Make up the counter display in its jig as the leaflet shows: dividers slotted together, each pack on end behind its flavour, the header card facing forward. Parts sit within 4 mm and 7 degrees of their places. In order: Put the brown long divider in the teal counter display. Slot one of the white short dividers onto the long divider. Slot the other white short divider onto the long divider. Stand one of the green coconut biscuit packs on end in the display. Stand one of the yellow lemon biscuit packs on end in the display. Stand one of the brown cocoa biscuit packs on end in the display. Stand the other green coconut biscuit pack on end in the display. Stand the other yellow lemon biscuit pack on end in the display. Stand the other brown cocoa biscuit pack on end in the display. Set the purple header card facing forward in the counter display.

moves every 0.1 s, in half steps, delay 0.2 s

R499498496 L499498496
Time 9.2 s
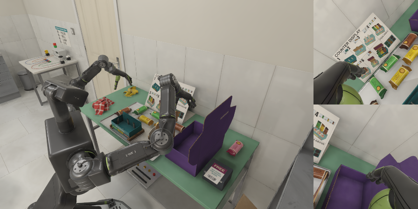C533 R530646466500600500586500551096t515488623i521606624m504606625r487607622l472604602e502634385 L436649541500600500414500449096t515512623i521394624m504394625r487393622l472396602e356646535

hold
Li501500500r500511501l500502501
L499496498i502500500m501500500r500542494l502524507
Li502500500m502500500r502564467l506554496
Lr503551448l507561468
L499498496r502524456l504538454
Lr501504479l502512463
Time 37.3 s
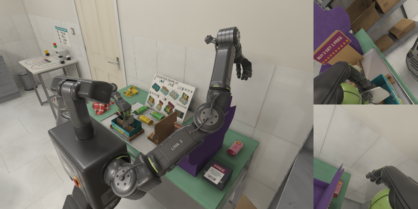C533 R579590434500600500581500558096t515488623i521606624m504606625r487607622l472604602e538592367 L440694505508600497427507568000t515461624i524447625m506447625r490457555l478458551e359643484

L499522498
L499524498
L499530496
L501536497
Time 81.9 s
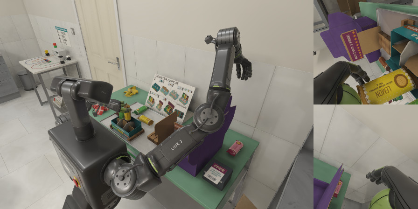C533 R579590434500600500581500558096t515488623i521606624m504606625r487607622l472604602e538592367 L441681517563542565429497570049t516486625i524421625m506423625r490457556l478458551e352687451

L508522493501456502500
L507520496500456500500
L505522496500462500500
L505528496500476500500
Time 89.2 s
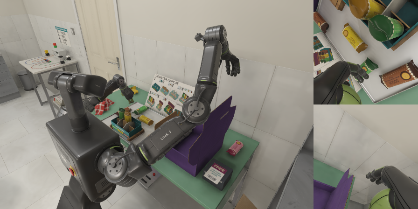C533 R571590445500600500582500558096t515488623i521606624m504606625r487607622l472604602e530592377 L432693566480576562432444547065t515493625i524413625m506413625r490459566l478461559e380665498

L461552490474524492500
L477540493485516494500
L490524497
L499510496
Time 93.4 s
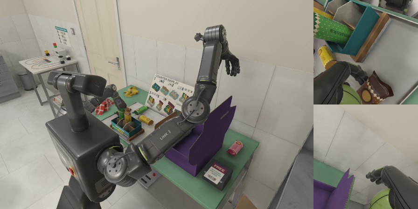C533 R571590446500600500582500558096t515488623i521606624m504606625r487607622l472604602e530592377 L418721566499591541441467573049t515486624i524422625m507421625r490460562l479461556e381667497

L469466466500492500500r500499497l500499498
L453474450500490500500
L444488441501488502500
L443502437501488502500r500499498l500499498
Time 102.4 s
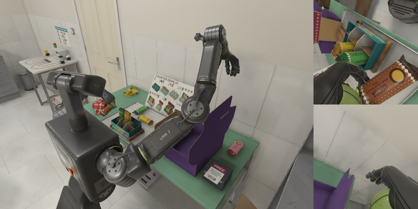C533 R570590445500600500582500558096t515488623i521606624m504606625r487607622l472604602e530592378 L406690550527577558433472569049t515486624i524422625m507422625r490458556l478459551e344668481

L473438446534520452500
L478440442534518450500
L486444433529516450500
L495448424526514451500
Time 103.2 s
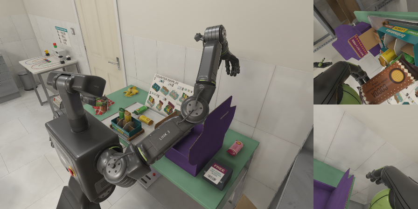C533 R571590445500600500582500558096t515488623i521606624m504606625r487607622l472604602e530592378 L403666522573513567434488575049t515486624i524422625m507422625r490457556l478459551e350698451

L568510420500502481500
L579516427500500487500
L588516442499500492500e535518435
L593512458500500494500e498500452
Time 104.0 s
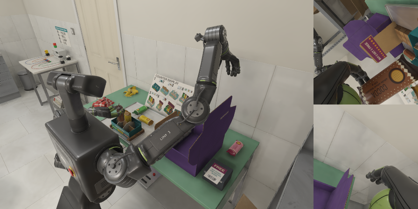C533 R571590445500600500582500558096t515488623i521606624m504606625r487607622l472604602e530592378 L438669499574500567433500574049t515486624i524422625m507422625r490457556l478459551e365708429

L549500513e519502530
L524506509e500498519
L506504504e493498511
hold
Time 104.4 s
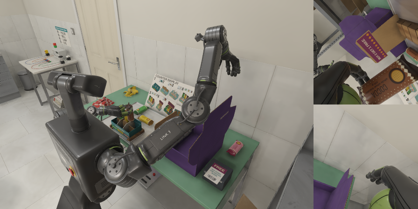C533 R571590445500600500582500558096t515488623i521606624m504606625r487607622l472604602e530592378 L450669501574500567433500574049t515486624i524422625m507422625r490457556l478459551e369709435

L498498501
hold
hold
hold
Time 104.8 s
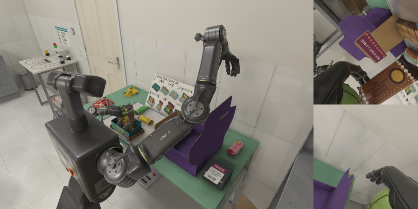C533 R571590445500600500582500558096t515488623i521606624m504606625r487607622l472604602e530592378 L450670501574500567433500574049t515486624i524422625m507422625r490457556l478459551e369709435

L498500501
hold
hold
hold
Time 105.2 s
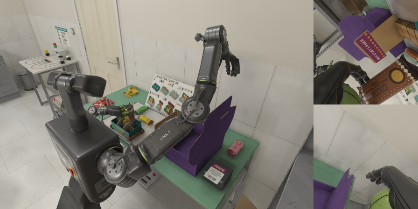C533 R571590445500600500582500558096t515488623i521606624m504606625r487607622l472604602e530592378 L450670502574500567433500574049t515486624i524422625m507422625r490457556l478459551e369709435

L505500502500498500500
L511504509501494502500
L515512512501492504500
L517518513503492503500e497500499
L511524509503494501500e480494498
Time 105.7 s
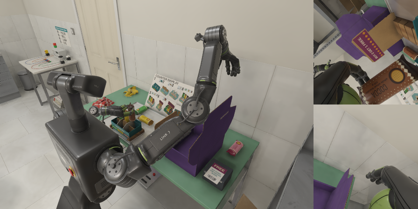C533 R571590445500600500582500558096t515488623i521606624m504606625r487607622l472604602e530592378 L452672504572501569431499572049t515486624i524422625m507422625r490457556l478459551e370709436

L505530502e480496492
L500534500
L500536500500498500500
L501536497500490500500e492500471
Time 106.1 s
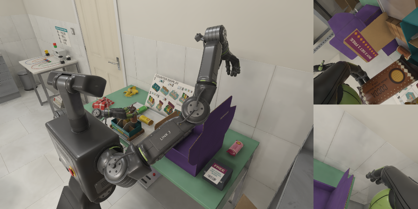C533 R571590445500600500582500558096t515488623i521606624m504606625r487607622l472604602e530592378 L454678505570500571429497570049t515486624i524422625m507422625r490457556l478459551e367709434

L503532497500480500500e485498463
L505526496500466500500e491498450
L507522496500456500500e510502437
L506522494500456500500e533504430
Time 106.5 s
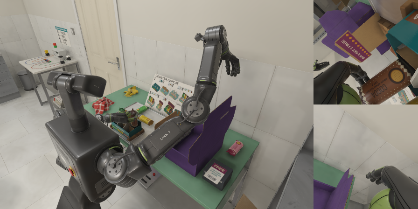C533 R571590445500600500582500558096t515488623i521606624m504606625r487607622l472604602e530592378 L454686506559501581419497559049t515486624i524422625m507422625r490457556l478459551e365709425

L506524494500462500500e543504433
L503530497500476500500e518500460
L502530499500488500500e487496492
L498524501e475494508
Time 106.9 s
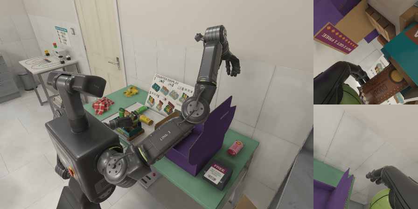C533 R571590445500600500582500558096t515488623i521606624m504606625r487607622l472604602e530592378 L455692505535501594406497535049t515486624i524422625m507422625r490457556l478459551e371709413

L496514499e479496512
L497506499
hold
hold
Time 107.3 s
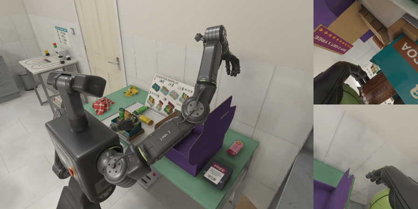C533 R571590445500600500582500558096t515488623i521606624m504606625r487607622l472604602e530592378 L454696505533501594406497533049t515486624i524422625m507422625r490457556l478459551e367708414

hold
Lt502477496i499512499m499511498
Lt501492499i500504499m500504499
Lt500501500i500499500m500499500e492498507
Lt500503500i500497500m500497500
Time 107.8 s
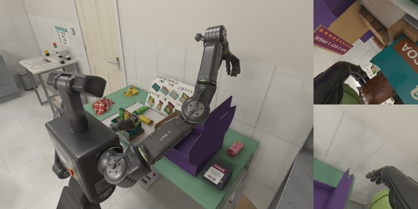C533 R571590445500600500582500558096t515488623i521606624m504606625r487607622l472604602e530592378 L455696505533501594406497533049t514486624i524422625m506422625r490457556l478459551e367708414

Lt500504500i500495500m500495500
hold
Li500498500m500498500
Lr500501502l500501501
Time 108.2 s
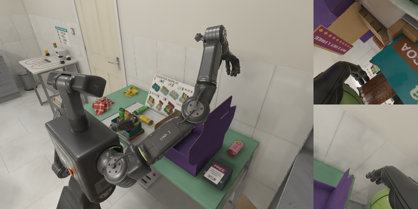C533 R571590445500600500582500558096t515488623i521606624m504606625r487607622l472604602e530592378 L455696505533501594406497533058t514491624i524418625m507418625r490457556l478459551e366708415

L497496499t500499500r500502506l501503503e492500509
Lr500501505l501502505e487498513
Lt501498500r500501503
Lr500500502e492498509
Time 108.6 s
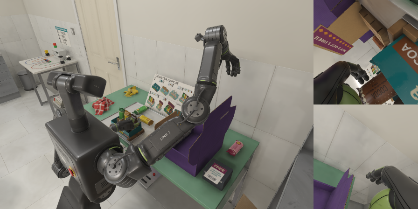C533 R571590445500600500582500558096t515488623i521606624m504606625r487607622l472604602e530592378 L455696505533501594406497533059t514491624i524417625m507417625r490459559l479461553e365708416

L499496498r500500502l500499503
L499488498t500499500r500500502
L497478499r500500502l500500503e501500508
L497462499r500500502e499502517
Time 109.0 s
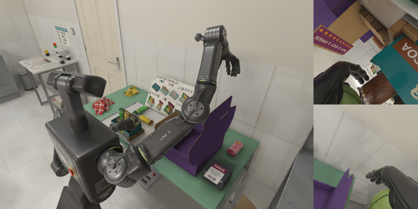C533 R571590445500600500582500558096t515488623i521606624m504606625r487607622l472604602e530592378 L455695505533501594406497533058t515490624i524417625m507417625r490459563l479461557e364708417

L498446501r500500502e502504525
L498436501e507504532
L497432499e505502539
L497444499r500500501e503502539
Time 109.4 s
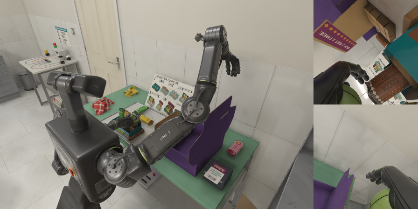C533 R571590445500600500582500558096t515488623i521606624m504606625r487607622l472604602e530592378 L455686505533501594406497533058t515490624i524417625m507417625r490459565l479461559e364708422

L499462498e505502528
L499480498
hold
hold
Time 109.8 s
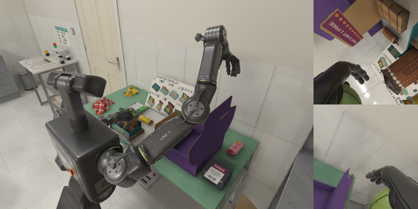C533 R571590445500600500582500558096t515488623i521606624m504606625r487607622l472604602e530592378 L455676505533501594406497533058t515490624i524417625m507417625r490459566l479461559e365709428

hold
hold
hold
hold
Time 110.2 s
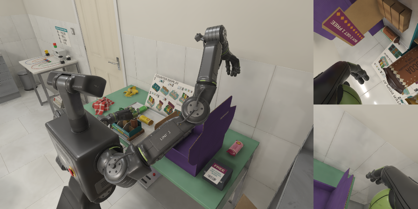C533 R571590445500600500582500558096t515488623i521606624m504606625r487607622l472604602e530592378 L455676505533501594406497533057t515490624i524417625m507417625r490459566l479461559e365709428

L502500499497500499500
L508500497495502498500
L516502497490504495500e506502517
L522504497485506494500e507500527
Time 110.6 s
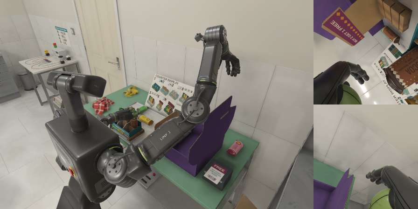C533 R571590445500600500582500558096t515488623i521606624m504606625r487607622l472604602e530592378 L455676505533502594406498533057t515490624i524417625m507417625r490459566l479461559e366709428

L527504497481508494500e511502532
L532504495477508493500e515500537
L538506493472508493500e517500545
L544506491470508493500e519498550
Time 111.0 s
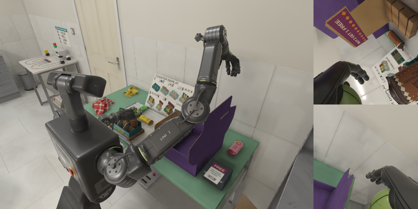C533 R571590445500600500582500558096t515488623i521606624m504606625r487607622l472604602e530592378 L461678505538512592408506538057t515490624i524417625m507417625r490459566l479461559e368709435

L546508493466508495500e521494556
L548508492462508494500e523490562
L549510494461508496500e523486568
L547510495460506499500e525480572
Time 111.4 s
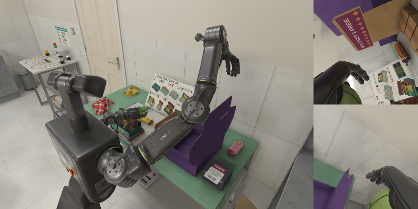C533 R571590445500600500582500558096t515488623i521606624m504606625r487607622l472604602e530592378 L471681503544531584410520539057t515490624i524417625m507417625r490459566l479461559e373708446

L544510498458502502500e526474576
L540510501457496504500e525466580
L534510507456490507500e526460582
L527508516456484507500e523454579
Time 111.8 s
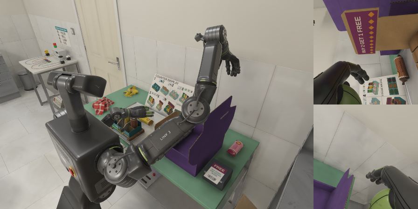C533 R571590445500600500582500558096t515488623i521606624m504606625r487607622l472604602e530592378 L482685502546555570411531533057t515490624i524417625m507417625r490459566l479461559e379703462

L517506526456478507500e520448578
L508502535458470508500e517442575
L501498546460464507500e514434571
L490494565464456506500e507424571
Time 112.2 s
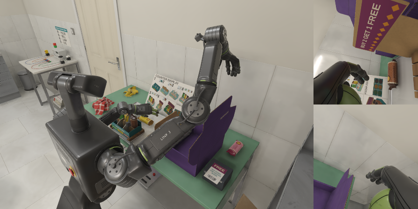C533 R571590445500600500582500558096t515488623i521606624m504606625r487607622l472604602e530592378 L487688506533578553406533509057t515490624i524417625m507417625r490459566l479461559e383692479

L476492584472450505500e496414569
L457490610480444505500e484406565
L434484628488440502500e471400556
L411476642494438500500e458400544
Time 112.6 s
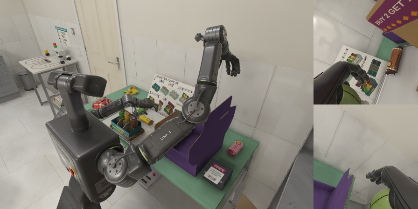C533 R571590445500600500582500558096t515488623i521606624m504606625r487607622l472604602e530592378 L483688522512590541408526469057t515490624i524417625m507417625r490459566l479461559e383673494

L390466647496434495500e452402531
L370458646499432490500e450410519
L351450640503430484500e444418509
L338444627504428482500e445428500
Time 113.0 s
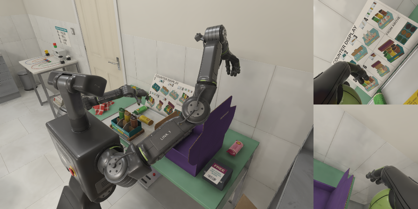C533 R571590445500600500582500558096t515488623i521606624m504606625r487607622l472604602e530592377 L461682554494593537434525429057t515490624i524417625m507417625r490459566l479461559e372652501

L328444609506430479500e444440492
L322446592509432476500e444452485
L323450575511436475500e445458481
L325456557511440475500e451468481
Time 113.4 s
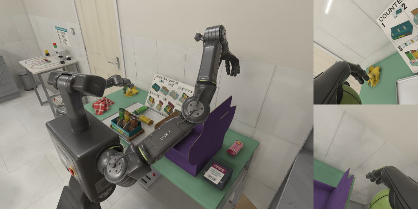C533 R571590445500600500582500558096t515488623i521606624m504606625r487607622l472604602e530592378 L425671581489593535483533407057t515490624i524417625m507417625r490459566l479461559e359638500

L336464541509444476500e455476479
L346472527509450476500e459482478
Re499500503 L362478515510456480500e465486478
L380486507509460482500e473494482
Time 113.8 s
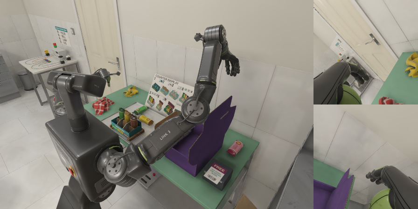C533 R571590445501600500582500558096t515488623i521606624m504606625r487607622l472604602e530592377 L391664592490593537526538411057t515490624i524417625m507417625r490459566l479461559e350633496

L399490501507466485500e480498484
L418492496506474487500e483498487
L439496495506480492500e488500489
L463496496504488494500e496500493
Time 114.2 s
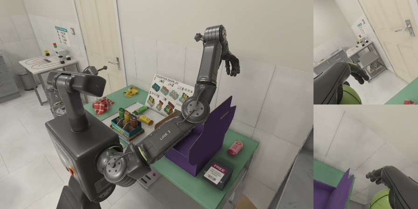C533 R571590445500600500582500558096t515488623i521606624m504606625r487607622l472604602e530592377 L362661595492591540559536428057t515490624i524417625m507417625r490459566l479461559e342631490

L482496496501494497500e499500498
Le503500501
hold
hold
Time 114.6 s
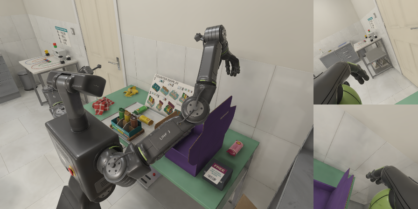C533 R571590445500600500582500558096t515488623i521606624m504606625r487607622l472604602e530592378 L355661595493591541566535434057t515490624i524417625m507417625r490459566l479461559e340631489

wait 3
L502496495
hold
hold
L499496496
